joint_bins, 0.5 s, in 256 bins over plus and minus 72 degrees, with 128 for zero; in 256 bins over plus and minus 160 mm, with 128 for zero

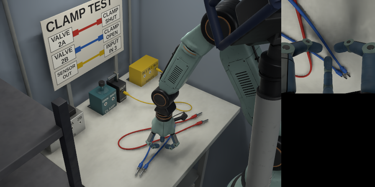R joints -8 21 130 -3 22 -120, 343 54 31, -1 0 -100, -65 76 1, 25, tips 0 -21 133, 18 10 133, -18 10 133. Torso joints 274. Base. Camera -191 727 954, 55 -57 -62, -72 -70 0

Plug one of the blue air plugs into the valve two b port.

125 137 124 126 123 133 45 128 128 128 128 128 128 128 128 128 128 128 128 128
